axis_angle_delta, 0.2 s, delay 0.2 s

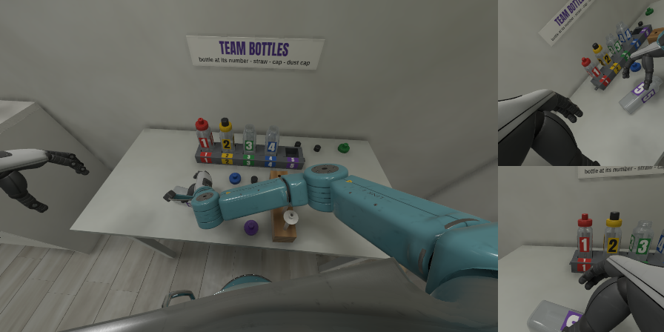R 459 134 115, 29 61 -74, 90 -44 -1, 81, tips 15 -2 125, 21 94 126, 4 95 126. L 397 373 293, 0 0 -100, -90 43 0, 85, tips 15 3 124, 21 -97 125, 4 -97 125. Base. Camera 127 -13 622, 61 -11 -78, -18 -98 0

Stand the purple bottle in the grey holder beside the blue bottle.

right position: -0.1 0.4 -3.1; rotation: 0.87 -0.31 -0.38 0.1; gripper: 8.1; thumb: 0.1 0.0 0.0; index: 0.0 0.0 0.0; middle: 0.0 0.0 0.0
left position: 0.0 0.0 0.0; gripper: 8.5; thumb: 0.0 0.0 0.0; index: 0.0 0.0 0.0; middle: 0.0 -0.1 0.0
base: 0.0 0.0 0.0
